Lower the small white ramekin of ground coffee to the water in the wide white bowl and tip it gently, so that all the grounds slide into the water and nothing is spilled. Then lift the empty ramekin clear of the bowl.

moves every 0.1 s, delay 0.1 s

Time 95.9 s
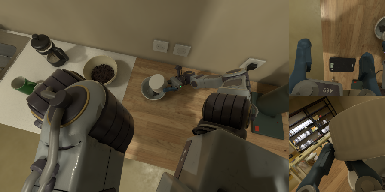C569 R524663322416478451446532578004e590621312 L475590265500600500544500590072e485532205

R499480500491502488500
R498476500488503484500
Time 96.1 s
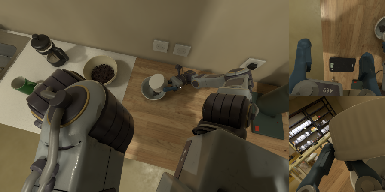C569 R524661322414481453449538577004e593618313 L475590265500600500544500590072e485532205

R496474500485503482500
R495474499484503480500
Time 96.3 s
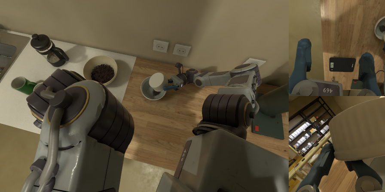C569 R523657323412487455455548575004e596611314 L475590265500600500544500590072e485532205

R493475499484503480500e512457507
R491476498484503480500
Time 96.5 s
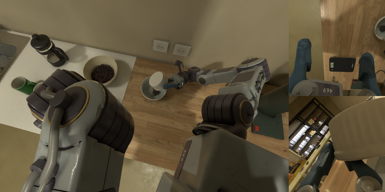C569 R522653323410493458462560571004e598604316 L475590265500600500544500590072e484532205

R490478497484503480500
R488481496484503479500
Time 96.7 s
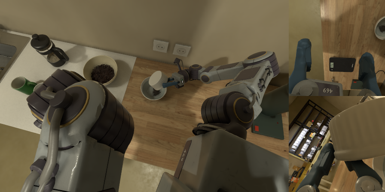C569 R521650322408500460471570566004e599598317 L475590265500600500544500590072e484532205

R487482496484503479500
R485484495484503479500
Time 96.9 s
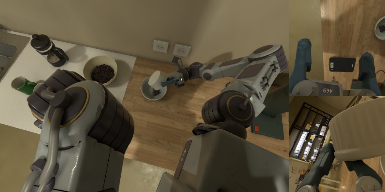C569 R519647322408507461481578560004e600592317 L475590265500600500544500590072e484532205

R484486495484503480500
R482487495485503480500
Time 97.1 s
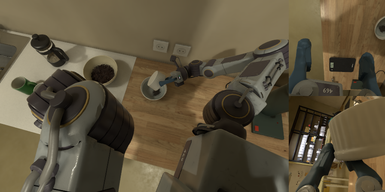C569 R516645321409514462491585552004e600587317 L475591265500600500544500590072e484532205

R481489495485504479500
R480490494485504479500
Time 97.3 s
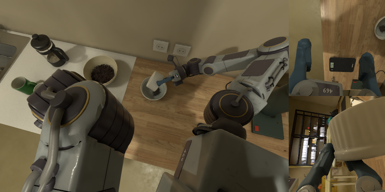C569 R513643320410521462502589545004e600585317 L475590265500600500544500590072e484532205

R478492493484503479500
R477493493484503479500
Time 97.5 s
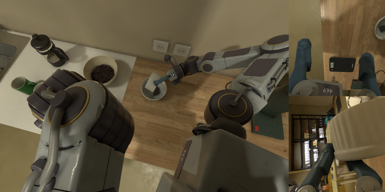C569 R510642319412528462513592537004e600584317 L475591265500600500544500590072e484532205

R476495493484503479500
R475496492485503479500
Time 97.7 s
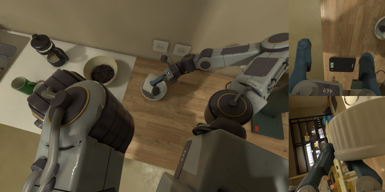C569 R506641318415535460525593528004e598583319 L475590265500600500544500590072e484532205

R475498492485504479500
R474499491485504479500
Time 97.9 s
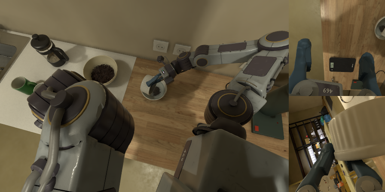C569 R502640316419541458536591520004e596584321 L475590265500600500544500590072e484532205

R473501491484504479500
R472503491484503479500
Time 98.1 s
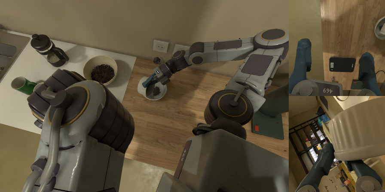C569 R498641315423546456546588512004e593585324 L475590265500600500544500590072e485532205

R472505491484503479500
R472507491485503479500
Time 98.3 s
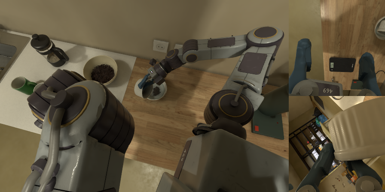C569 R494641313428551453556583503004e587586328 L475590265500600500544500590072e484532205

R472510491485504479500
R473512491485504478500
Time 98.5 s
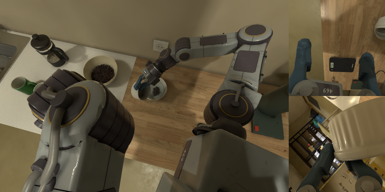C569 R489643312433555449565576496004e581587331 L475590265500600500544500590072e485532205

R473515490484504478500
R474517491484504478500
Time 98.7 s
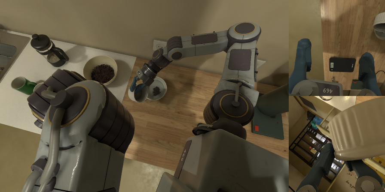C569 R485645311439558446574566488004e574588334 L475590265500600500544500590072e485532205

R475520491484503479500
R476523491485504479500
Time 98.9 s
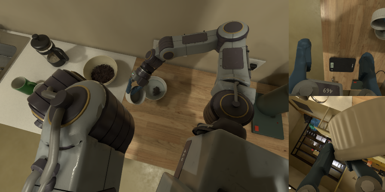C569 R481648309445560442581556481004e567590336 L475590265500600500544500590072e485532205

R477527491485503479500
R478531492485504478500
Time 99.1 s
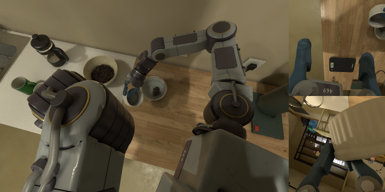C569 R477652308451560437586545475004e559591337 L475590265500600500544500590072e485532205

R480536493484504478500
R482542493484504478500
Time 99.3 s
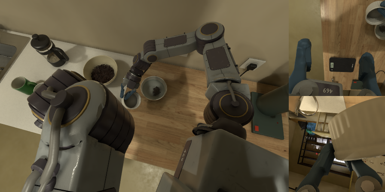C569 R474657307457560433590531470004e551594337 L475590265500600500544500590072e485532205

R485549494484504479500
R487555495486503480500
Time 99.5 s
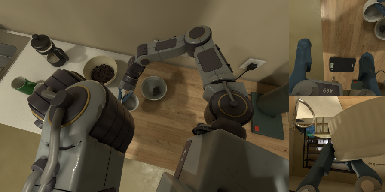C569 R471664306462559428592518466004e543597336 L475590265500600500544500590072e485532205

R491558497489503484500
R494557498493502490500
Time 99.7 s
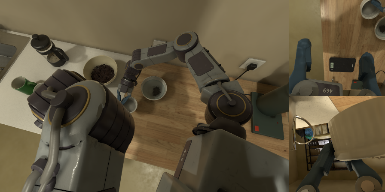C569 R469673305467557424593506464004e535603333 L475590265500600500544500590072e485532205

R497550499497501495500
R499540500
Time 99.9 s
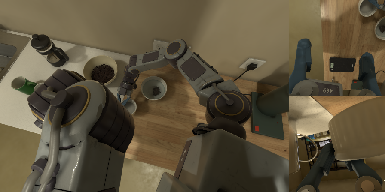C569 R469682305469556423593501463004e529608330 L475590265500600500544500590072e485532205

R500526500
hold
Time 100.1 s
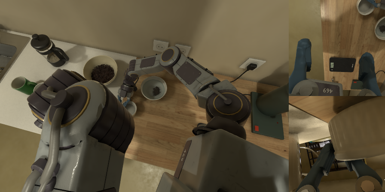C569 R469687305469556423593501463004e527611327 L475590265500600500544500590072e485532205

hold
hold
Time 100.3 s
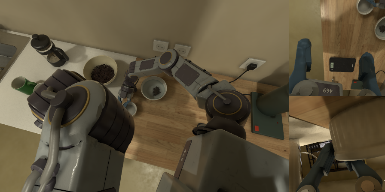C569 R469688304469556423593500463004e526612326 L475590265500600500544500590072e484532205

R501501501500500500500
hold
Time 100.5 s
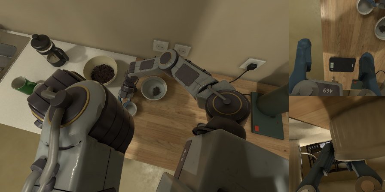C569 R469688305469556423593500463004e526612326 L475591265500600500544500590072e484532205

hold
R500500500500500500519
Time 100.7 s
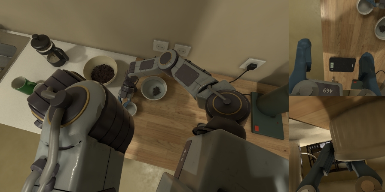C569 R469688305469556423593500463004e526612326 L475590265500600500544500590072e484532205

hold
hold
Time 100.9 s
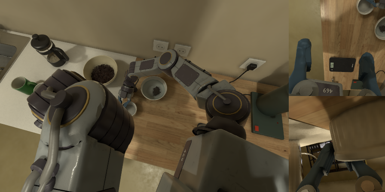C569 R469688305469556423593500463007e526612326 L475590265500600500544500590072e484532205

hold
R500500500
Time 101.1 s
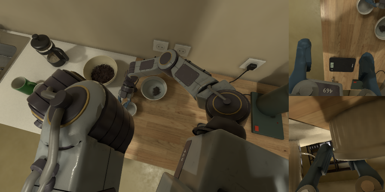C569 R469688305469556423593500463023e526612326 L475590265500600500544500590072e484532205

hold
R501499501500500500508
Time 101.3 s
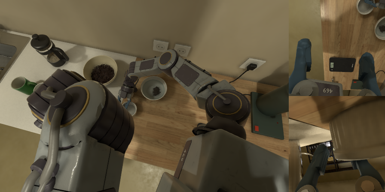C569 R469688305469556423593500463025e526612326 L475590265500600500544500590072e484532205

R502490503
R503478507500500500516
